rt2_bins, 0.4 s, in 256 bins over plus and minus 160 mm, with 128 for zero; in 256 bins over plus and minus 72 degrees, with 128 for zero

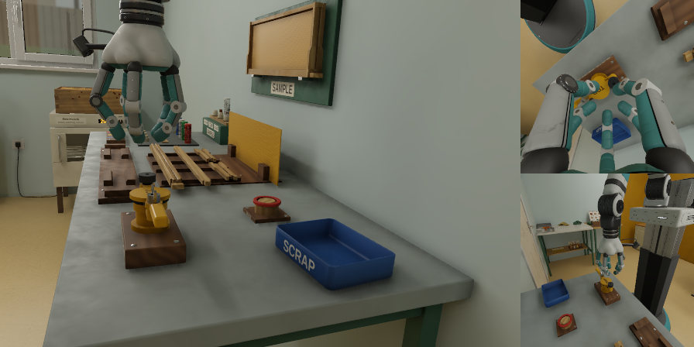R 487 135 167, -1 -1 -100, 100 -9 -1, 40, tips 0 -33 146, 26 -8 146, 15 21 146, -15 21 146, -26 -8 146. Base. Camera 371 -467 257, 45 86 -24, 89 -45 6

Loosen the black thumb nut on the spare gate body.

0 129 128 128 129 128 127 186 128 129 128 127 129 127 128 128 128 129 128 128 129 129 127 128 128 128
